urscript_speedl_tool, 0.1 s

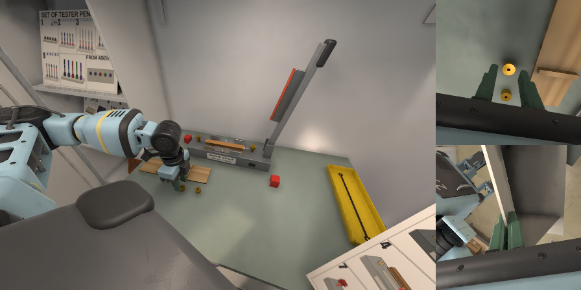R 398 204 -73, -47 87 -16, 82 50 28, 3. L -135 442 325, 1 100 0, 28 0 96, 33. Base. Head 37 39. Camera 484, 0 63 78, 100 0 0

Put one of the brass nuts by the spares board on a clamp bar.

speedl(in_tool([0.000, 0.000, 0.000, 0.00, 0.00, 0.00]), a=5) # right
rq_move(254) # right
speedl(in_tool([0.007, 0.001, 0.062, 0.00, 0.00, 0.00]), a=5) # left
rq_move(178) # left
set_base([0.000, 0.000, 0.00])
set_head([0.00, 0.00])
